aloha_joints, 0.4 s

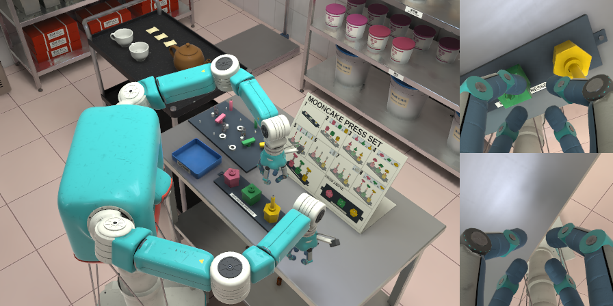R joints 84 45 -72 77 -88 90 27, 547 -205 103, -1 0 -100, -93 -36 1, 27, tips 0 -20 123, 20 0 123, 0 20 123, -20 0 123. L joints 102 34 -83 82 -75 85 34, 486 58 156, 0 0 -100, 83 -56 0, 27, tips 0 20 123, 20 0 123, 0 -20 123, -20 0 123. Torso joints 424. Base. Camera 319 -1009 1339, 2 71 -71, 100 -4 -1
[1.779, 0.591, -1.451, 1.434, -1.310, 1.480, 0.593, 0.22, 0.000, 0.020, 0.123, 0.020, 0.000, 0.123, 0.000, -0.020, 0.123, -0.020, 0.000, 0.123, 1.470, 0.792, -1.252, 1.340, -1.531, 1.575, 0.470, 0.21, 0.000, -0.020, 0.123, 0.020, 0.000, 0.123, 0.000, 0.020, 0.123, -0.020, 0.000, 0.123, 0.424, 0.000, 0.000, 0.000]

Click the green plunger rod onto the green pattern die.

[1.709, 0.872, -1.491, 1.654, -1.332, 1.431, 0.511, 0.23, 0.000, 0.021, 0.123, 0.021, 0.000, 0.123, 0.000, -0.021, 0.123, -0.022, 0.000, 0.123, 1.470, 0.792, -1.252, 1.339, -1.531, 1.575, 0.470, 0.21, 0.000, -0.020, 0.123, 0.020, 0.000, 0.123, 0.000, 0.020, 0.123, -0.020, 0.000, 0.123, 0.424, 0.000, 0.000, 0.000]
